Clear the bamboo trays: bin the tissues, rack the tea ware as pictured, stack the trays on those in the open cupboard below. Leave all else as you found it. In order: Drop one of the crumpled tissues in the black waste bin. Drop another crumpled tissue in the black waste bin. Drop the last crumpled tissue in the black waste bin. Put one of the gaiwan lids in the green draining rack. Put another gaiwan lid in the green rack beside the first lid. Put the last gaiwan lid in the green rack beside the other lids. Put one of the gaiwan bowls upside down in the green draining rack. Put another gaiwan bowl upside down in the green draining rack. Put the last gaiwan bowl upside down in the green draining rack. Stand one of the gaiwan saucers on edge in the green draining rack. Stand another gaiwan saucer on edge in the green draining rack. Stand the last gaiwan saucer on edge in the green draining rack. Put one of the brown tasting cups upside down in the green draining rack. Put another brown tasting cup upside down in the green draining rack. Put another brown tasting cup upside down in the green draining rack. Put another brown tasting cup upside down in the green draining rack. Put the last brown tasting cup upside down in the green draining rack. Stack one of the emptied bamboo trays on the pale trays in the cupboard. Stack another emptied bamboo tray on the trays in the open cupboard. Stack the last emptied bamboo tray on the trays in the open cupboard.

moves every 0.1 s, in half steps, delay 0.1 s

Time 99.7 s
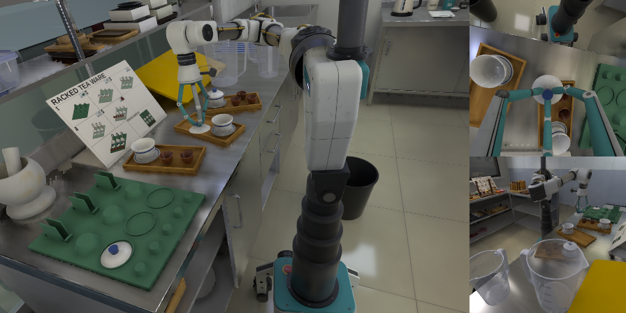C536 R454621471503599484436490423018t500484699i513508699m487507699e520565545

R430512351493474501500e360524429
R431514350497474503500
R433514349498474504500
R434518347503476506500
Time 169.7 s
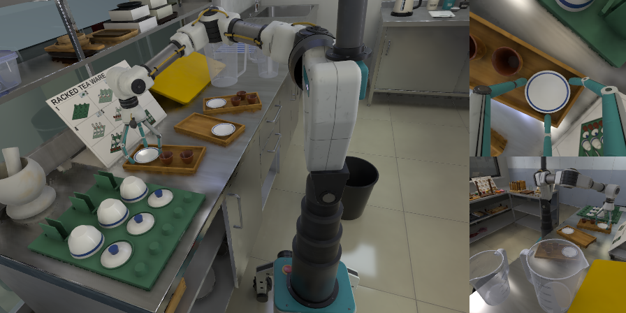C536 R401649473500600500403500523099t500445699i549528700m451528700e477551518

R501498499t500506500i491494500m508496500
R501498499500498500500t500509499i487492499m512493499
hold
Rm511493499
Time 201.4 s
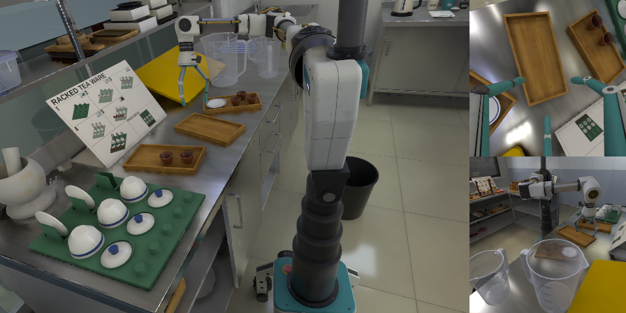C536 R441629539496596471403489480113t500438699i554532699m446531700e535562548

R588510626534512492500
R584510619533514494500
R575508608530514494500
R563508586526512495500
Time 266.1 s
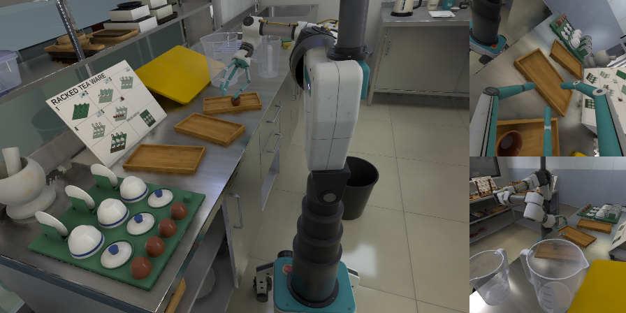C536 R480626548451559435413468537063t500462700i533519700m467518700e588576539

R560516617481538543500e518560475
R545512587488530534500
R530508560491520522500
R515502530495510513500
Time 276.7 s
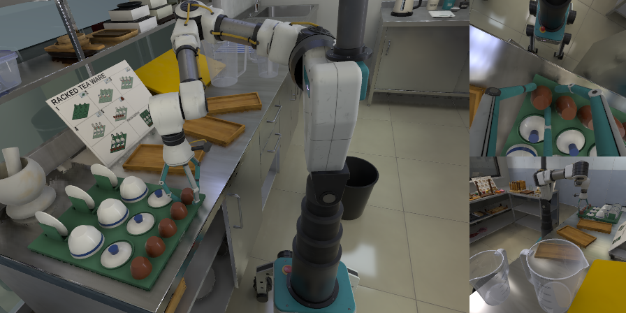C536 R452647407503600496457498410051t500465699i522512697m469518699e462542494

Ri504502501
Ri502501501
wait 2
R501476499
R501452499t500497500i503502500m498501500
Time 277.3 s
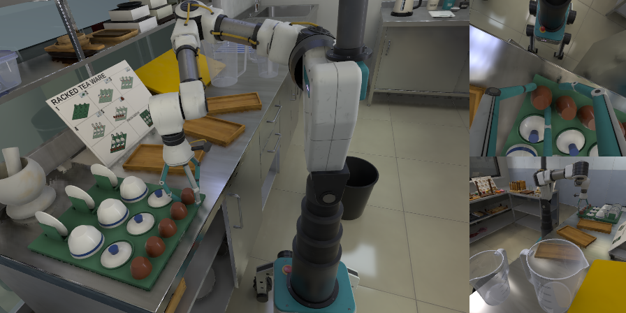C536 R452647407503600496457498410056t500465699i530517700m470517699e462542494

R499426496507500496500t500492500i507504500m493504500
R497418494520502489500t500487500i512507500m488507500
R495434489537502481500t500484500i515508500m485509500
R493458484550504474500t500483500i516509500m485509500e465460370
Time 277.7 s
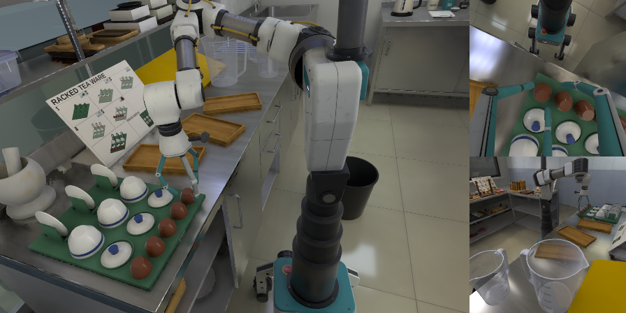C536 R451638407505600499457502410071t500457699i536521700m464521699e463536493

R498480483549504473500t500483500i515509500m485509500
R497492486540504478500t500483500i515509500m485509500
R500496492529502484500t500483500i515509500m485509500
R500500497520500489500t500483500i515509500m485509500
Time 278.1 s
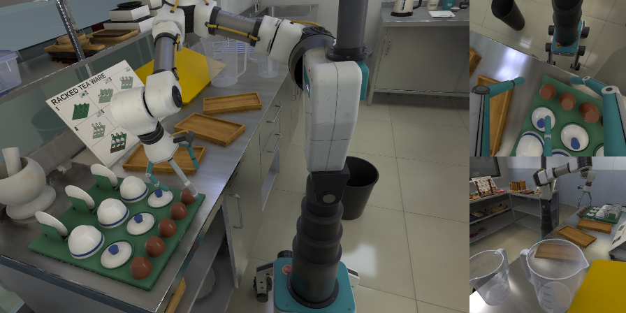C536 R451633406519595524457531415117t500435700i556532700m444532700e457531472

R501500499513500493500t500483500i515509500m485509500
Rt500483500i515509500m485508500
R501498499t500486500i513507500m487507500
hold
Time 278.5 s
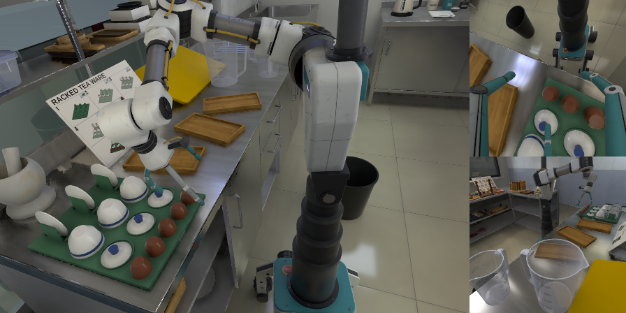C536 R451633407524591533459541418163t500412700i576544700m424544700e456533465

Ri503501500
hold
B498501500
B491502499
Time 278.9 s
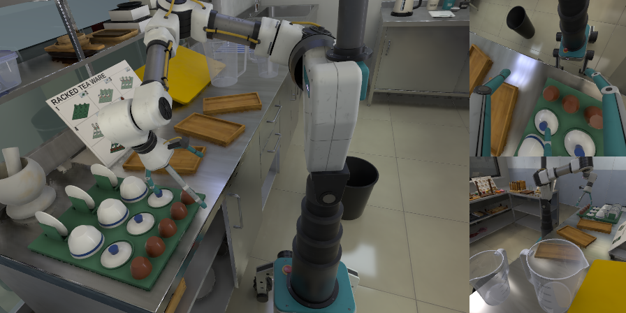C536 R451632407524591533459541419175t500404700i584548700m416548700e456532465

B481503498
B471505498
B461507497
B452509496
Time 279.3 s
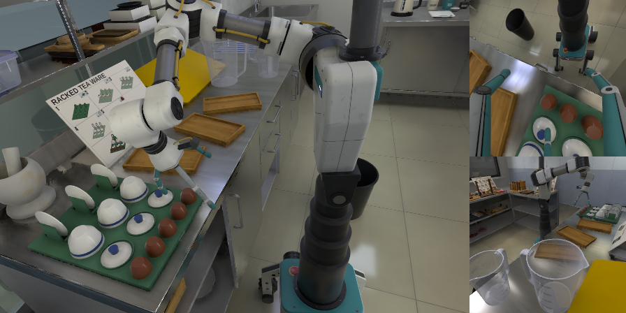C536 R460632405525591533458541419175t500404700i584548700m416548700e463532464

B445510495
B439511495
B433511495
B430512495
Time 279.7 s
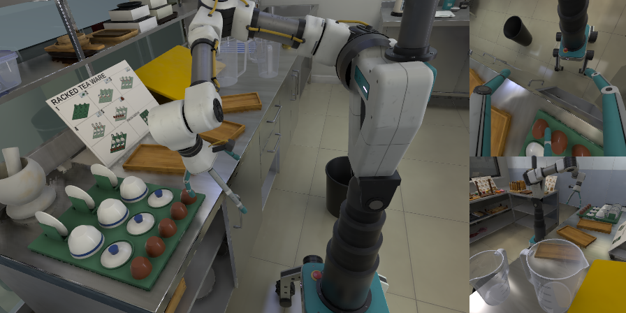C536 R482632399525591533457541419175t500404700i584548700m416548700e484532458

B428513494
B428513494
B429513494
B432512495
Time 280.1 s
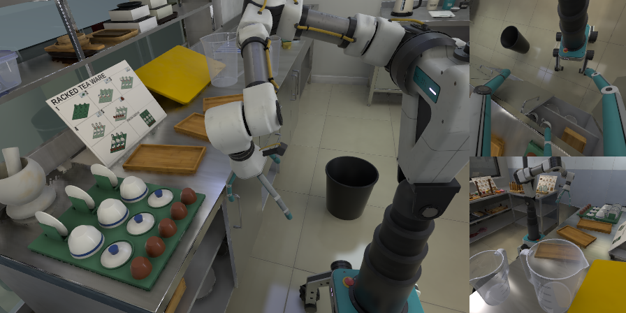C536 R511632392525591532456541420175t500404700i584548700m416548700e513532451

B436511495
B442510495
B449509496
B457508497
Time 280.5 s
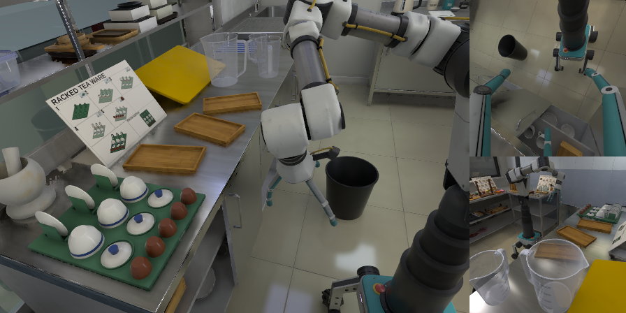C536 R535632386526591532455541421175t500404700i584548700m416548700e540532444

B466506497
B476504498
B486502499
hold
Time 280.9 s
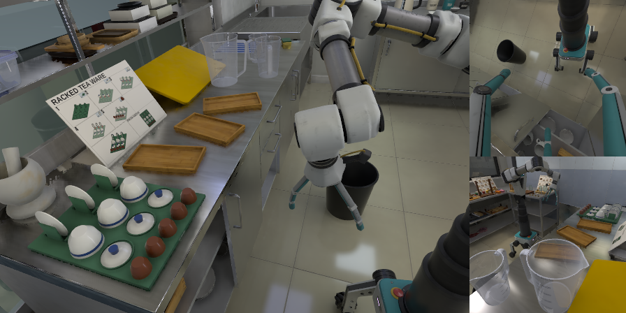C536 R548632382526591532454541421175t500404700i584548700m416548700e555533440

hold
hold
hold
hold
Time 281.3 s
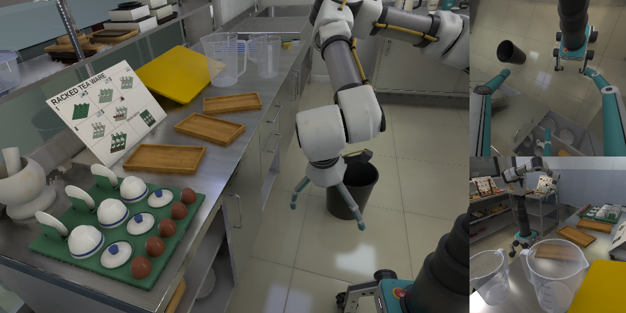C536 R548632382526591532454541421175t500404700i584548700m416548700e556533440

hold
hold
R503500497
R503506497e496522507
R501516499e492542514
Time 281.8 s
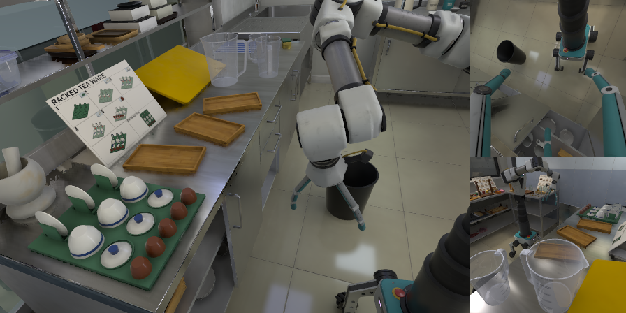C536 R548632382526591532454541421175t500404700i584548700m416548700e556532440

R501528499e488566519
R501536499e485574519
R503548497e482586516
R500556497e481594518
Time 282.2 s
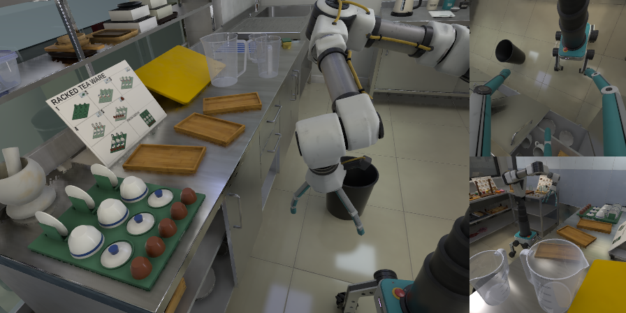C536 R548638382526591532454541421175t500404700i584548700m416548700e554541442

R501566499501500499500e479600516
R501566499e479594513
R501560499e481584512
R503558497500500500500e481582512
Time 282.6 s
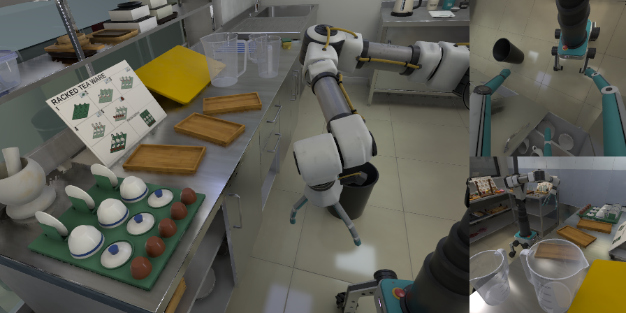C536 R548648382527591532454541421175t500404700i584548700m416548700e551557444

R501552499e481576512
R501554499e479578511
R501554499e479578511
R503554497e478576509
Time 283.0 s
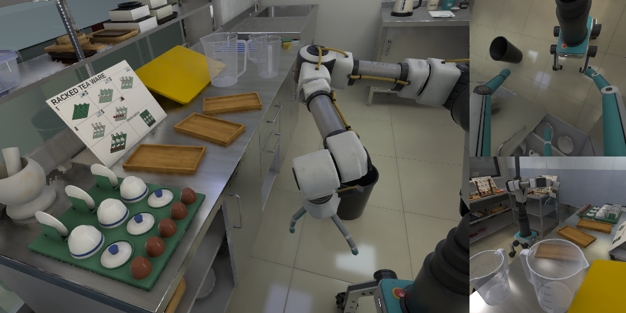C536 R548658382527591532454541421175t500404700i584548700m416548700e548569446

R503554497e478578509
R500552497e478574509
R501552499500500497500e478574509
R501550499e476570508
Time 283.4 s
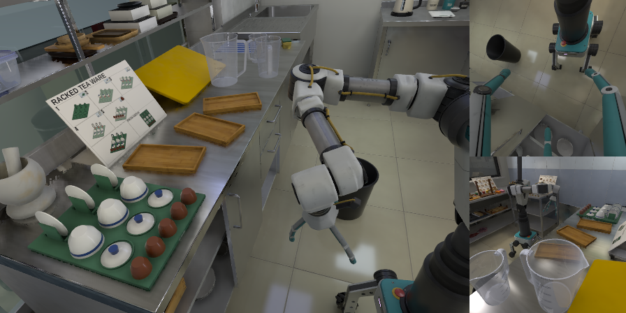C536 R548667382527591532454541421175t500404700i584548700m416548700e544582448

R503552497e475576509
R500550497e473576508
R501552499e473578508
R501550499e473576508
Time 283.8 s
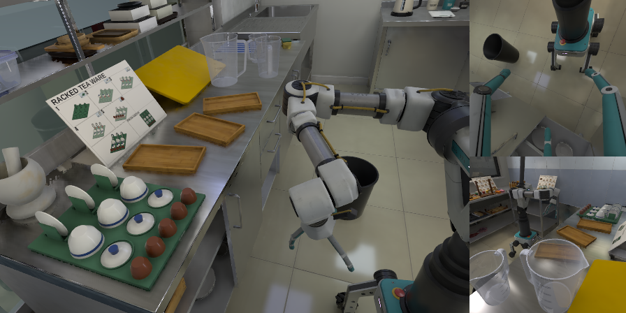C536 R548676382528591531455541421175t500404700i584548700m416548700e540594449

R501552499e473576508
R501550499e472574507
R501552499e470576505
R503554497e470580505
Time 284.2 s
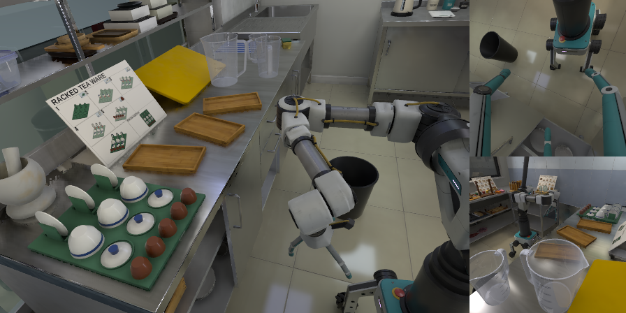C536 R548685382528591531455541421175t500404700i584548700m416548700e535606450

R503552497e470580505
R501550499e470578505
R501548499e469576504
R501550499e469580504
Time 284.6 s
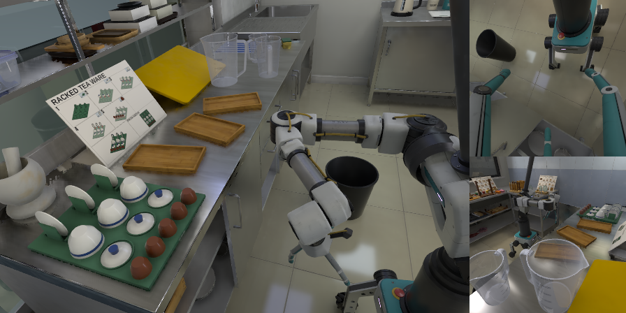C536 R548694382528591531455541421175t500404700i584548700m416548700e530619450

R501550499501500501500e469580501
R501544499e469576501
R503536497500500503500e469570501
R503528497e475556501
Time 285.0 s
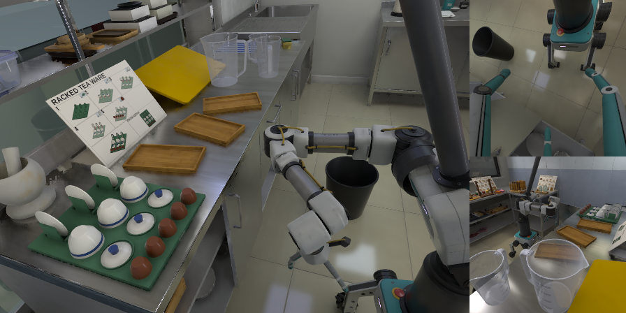C536 R548702382527591532455541421175t500404700i584548700m416548700e525632450

Re484538502
R503506500501500501500
hold
R501500499
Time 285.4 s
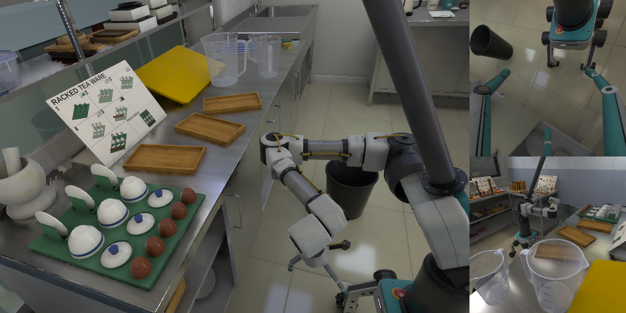C536 R548705382526591532454540421175t500404700i584548700m416548700e521638450

hold
hold
R487484496494494503500e502476510
R469466495490488507500e505442515
R442438492482480513500e512392528
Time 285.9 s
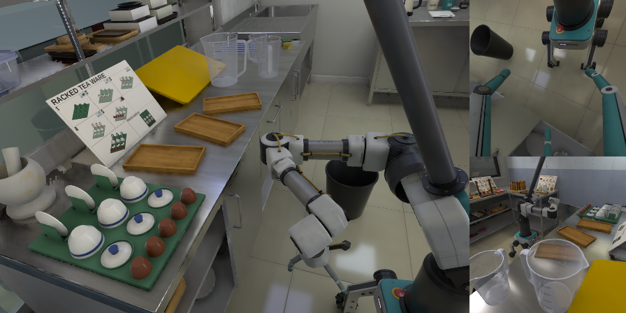C536 R548705382526591532454540421175t500404700i584548700m416548700e521638450

R422416490476472516500e522370537
R402400491471466519500e530388547
R395392492470462521500e532424554
R388390497471460522500e530456558
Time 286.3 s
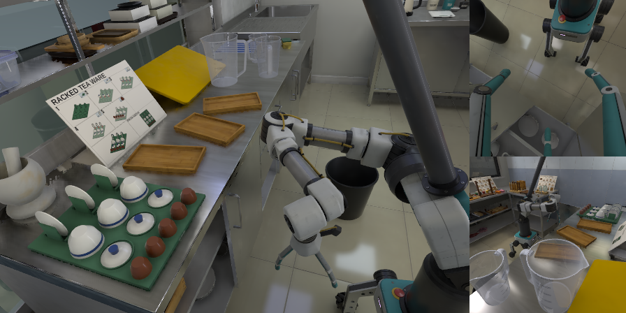C536 R535693380514596523464527411175t500404700i584548700m416548700e524618455

R385390502472458524500
R384392510477458525500
R383394514480456525500
R382396521484456526500
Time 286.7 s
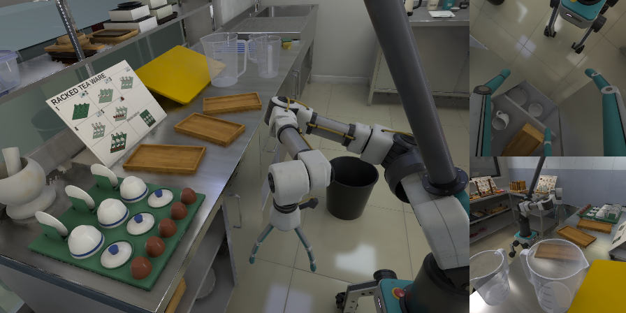C536 R515675379498600508484507402175t500404700i584548700m416548700e529612464

R381398528488454527500
R382402538492454529500e520492535
R383406546500452530500e519492532
R383410555504452531500e519490529
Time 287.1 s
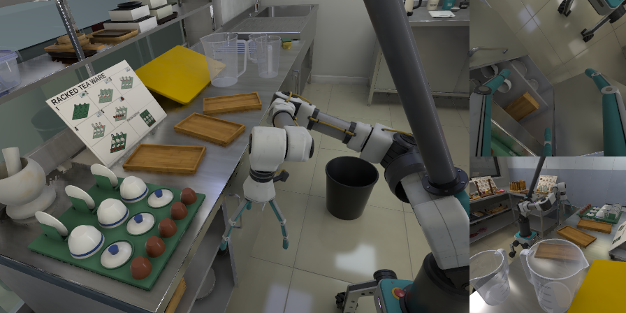C536 R494658383483598497510498400175t500404700i584548700m416548700e532610470

R386416563508452532500
R388422573515454533500
R390430583520456535500
R393436591527458536500
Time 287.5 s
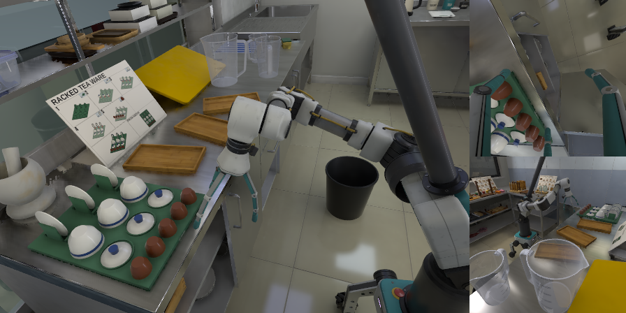C536 R473644393468594493537505407175t500404700i584548700m416548700e536609474

R399442600532458539500e524498536
R403452609537460540500
R409458615541462541500
R415468623545466542500
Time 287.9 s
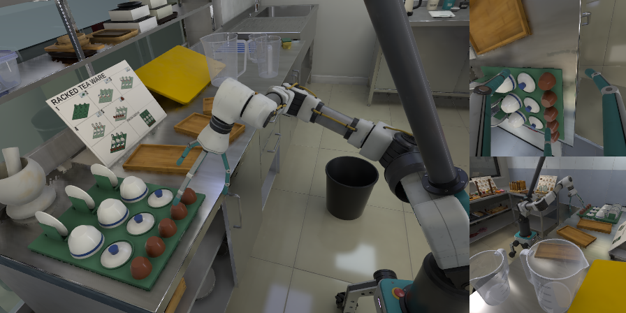C536 R454634410450587497554529421175t500404700i584548700m416548700e539608480

R421478629550470544500e532544560
R428484633554472545500e540546565
R432492637557474545500
R437496638558476546500
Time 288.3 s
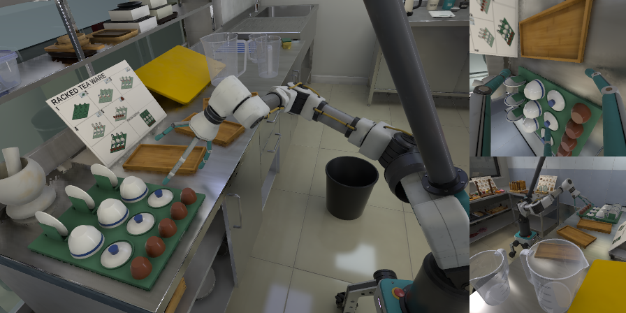C536 R439628432431572508557561444175t500404700i584548700m416548700e545613489

R444502639557480545500
R449508628554482542500
R457508613547486538500
R470506584535488530500
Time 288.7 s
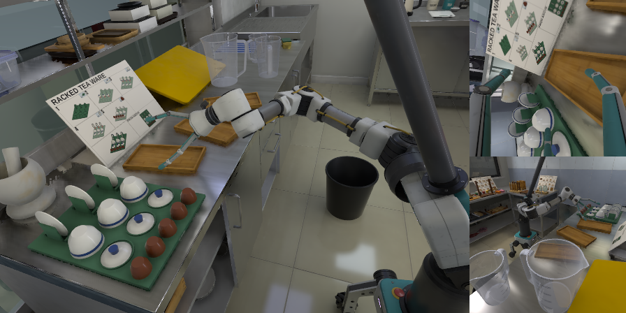C536 R427627456414548517543587475175t500404700i584548700m416548700e555621501

R481504559525492520500
R491502530513496512500
hold
hold
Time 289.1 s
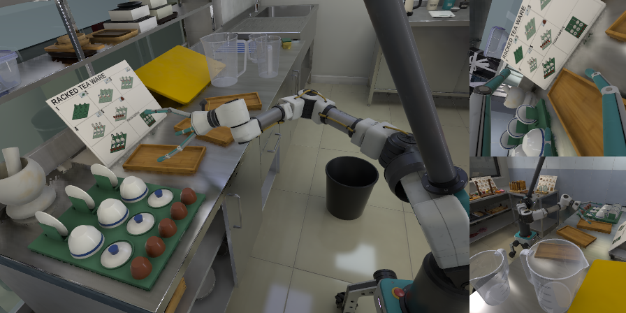C536 R422627468407533519532595493175t500404700i584548700m416548700e561628506

R500496497501500501500
hold
hold
R496516496
R489536495
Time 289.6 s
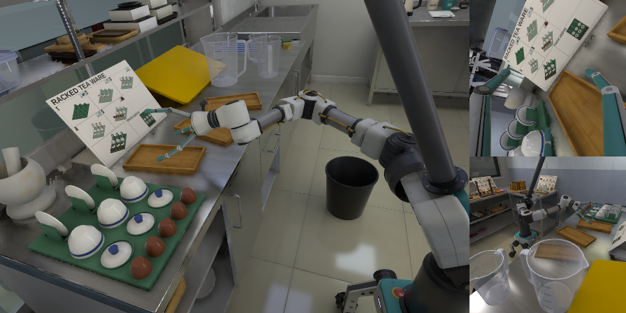C536 R422627469407531519530595494175t500404700i584548700m416548700e561628507

R481556496
R477560498e490528496
R482552499
R486540500
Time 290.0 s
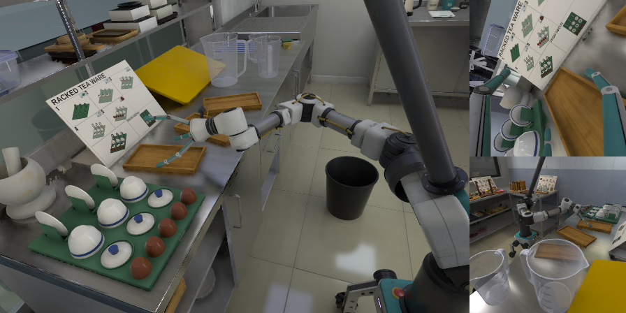C536 R419635468407531519531595494175t500404700i584548700m416548700e560632506

R493522499
Rt500503500i497499500m503499500
R501504499t500508500i492496500m507496500
Rt500511500i490495500m510494500
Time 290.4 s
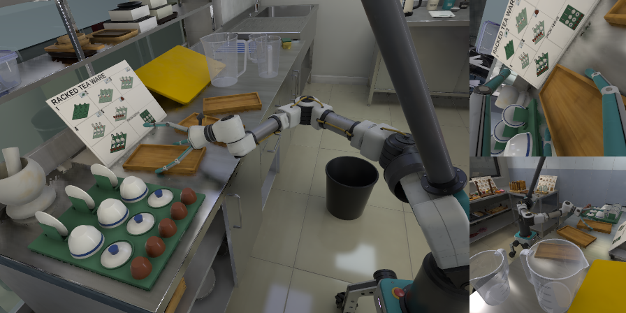C536 R417640469407531519530595494175t500404700i583547700m417548700e559634506

R501500499t500511499i491495499m509495499
Rt500500501i499500501m501499501
R503498497t500503502i490496504m510495504
R503498497t500511504i480490506m520489506
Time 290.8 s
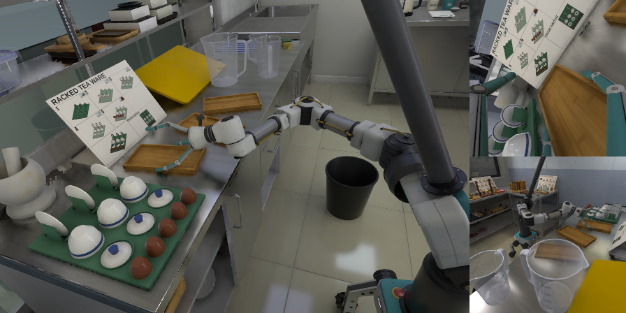C536 R417641469407531519531595494161t500416700i577543699m423543699e559634506

Rt500518503i473485505m527485505
R501498499i473487505
Rt500506501
Rm526492504
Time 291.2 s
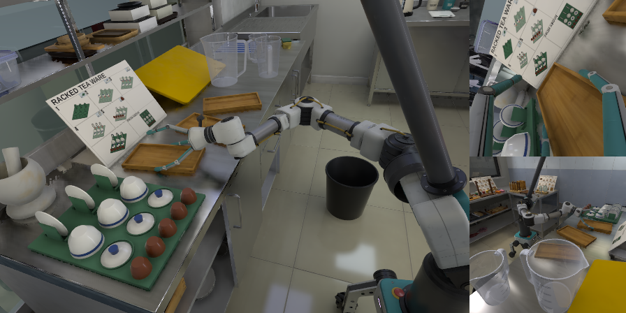C536 R417642469407531519531595494146t500431704i576537701m424536701e559634506

Rt500501500
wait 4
R503472497
R503448497t500495500i480496504m521496504
R504416496501498501500t500499500i476494504m525493504
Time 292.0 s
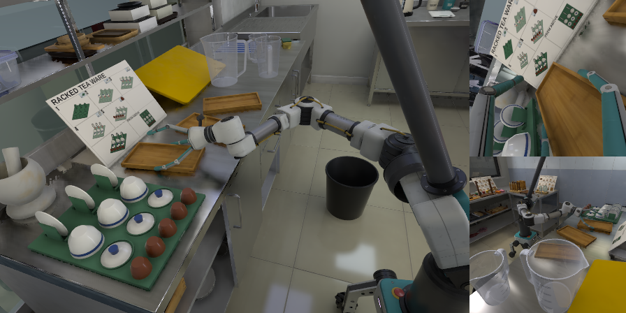C536 R417640469407531519531595494144t500433704i575536702m424536701e559634506

R507400490t500501500i474493504m526493504
R516394474500492500500i474492504m527492504
R531404449500484500500
R551434416500472500500e519472509
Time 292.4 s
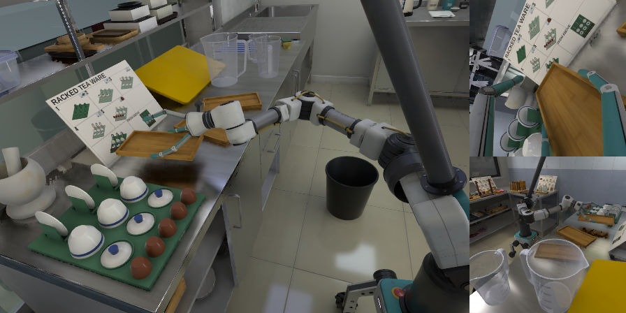C536 R418625467406531517530595495144t500433704i576536702m424536701e558628505

R567462390500464500500e532480519
R578484373501458499500m526493504e533490520
R580494364501456499500
R580496364501454499500
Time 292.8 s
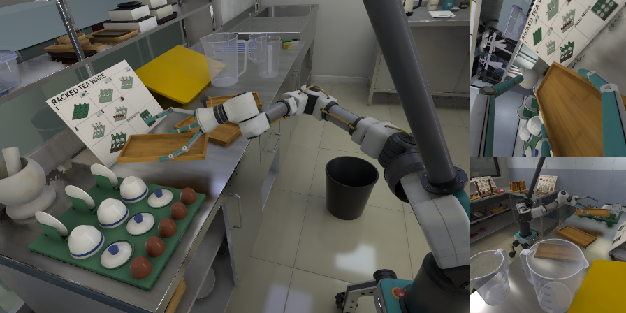C536 R429619448405531498531595501144t500433704i576536702m424536701e562623507

R579498366501454499500
R579496366501454499500
R579496366501454499500
R578498364500454497500
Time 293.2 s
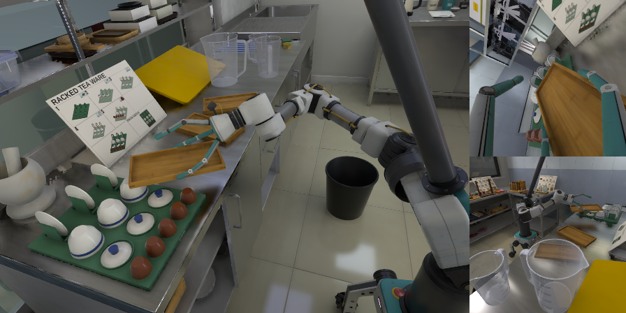C536 R442619424409532474530595510144t500433704i576536702m424536701e565623509

R578504364500454497500
R578508364500454497500e490492493
R578512364501454499500e485490489
R576518366501454499500
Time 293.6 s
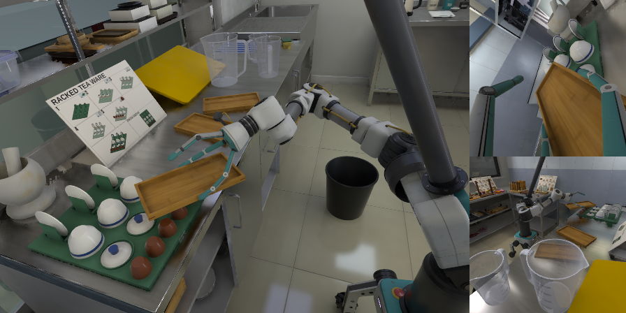C536 R455620400419533452527595518144t500433704i576536702m424536701e564622508

R576522366501452499500
R576528369501452499500
R575536370501452499500
R571556380501456499500
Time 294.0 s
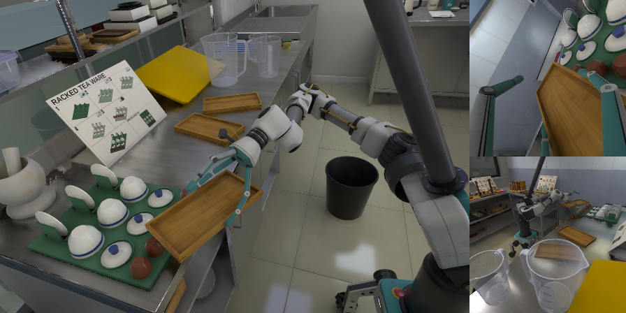C536 R469625377435534432522594525144t500433704i576536702m424536701e560621505

R566578395501458499500
R554610425500466497500
R538632456500474497500
R518646492500490500500
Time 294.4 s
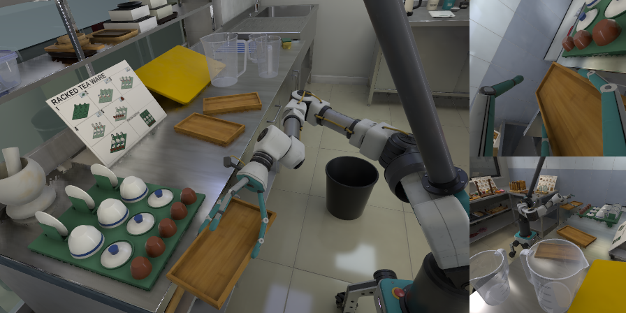C536 R480639360452535419517594530144t500433704i576536702m424536701e553625500

R498650520500504500500
R481648537500518500500
R470642543500528500500
R463630539500536500500
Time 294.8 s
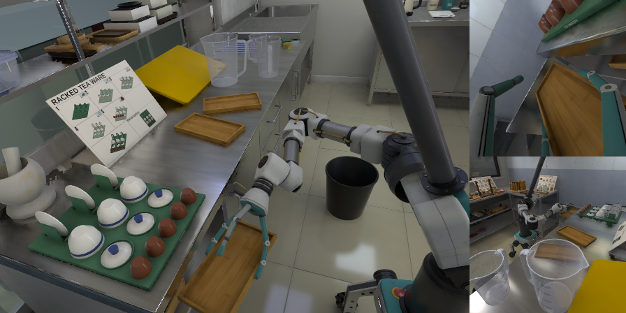C536 R479664363451535420518594530144t500433704i576536702m424536701e555645502

R463612534500538500500
R468582522500532500500
R478556515500524500500
R488528507
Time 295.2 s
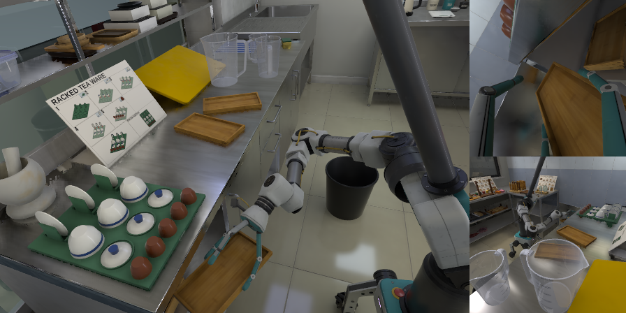C536 R472682370436535432524594526144t500433704i576536702m424536701e559667500

R494512503
hold
R503498497500502500500
hold
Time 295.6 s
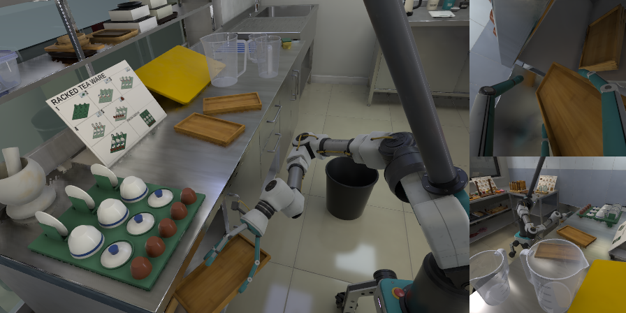C536 R470685371433535434525594525144t500433704i576536702m424536701e560672498

R503496497
hold
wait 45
R499500499501502501500
R489514503500514503500
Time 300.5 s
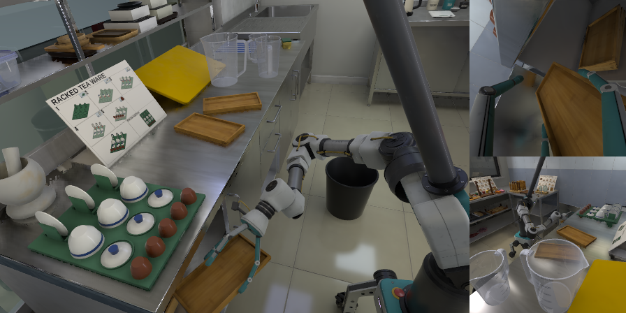C536 R470685371433535435525594524144t500433704i576536702m424536701e560672498

R473532508500528503500
R452554510499548501500
R431564512499564501500
R415568506499574501500
